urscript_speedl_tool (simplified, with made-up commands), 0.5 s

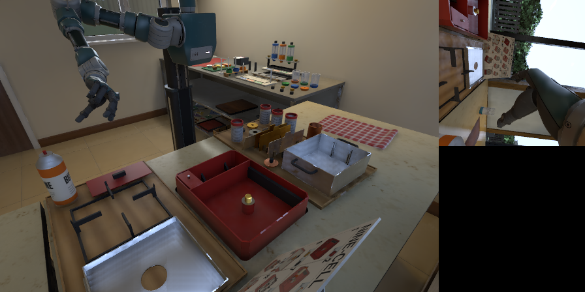R -358 247 600, -19 49 -85, 92 -21 -32, 96, tips 15 -12 123, 24 105 124, 6 106 125, -10 40 66, -22 39 60. Base. Camera 1277, -1 50 86, 100 2 0

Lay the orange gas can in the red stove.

speedl(in_tool([0.020, -0.164, 0.038, 0.42, -0.37, -0.14]), a=5)
rq_move(0)
set_thumb([0.000, 0.000, 0.000])
set_index([0.000, 0.000, 0.000])
set_middle([0.000, 0.000, 0.000])
set_ring([0.000, 0.000, 0.000])
set_little([0.000, 0.000, 0.000])
set_base([0.000, 0.000, 0.000])
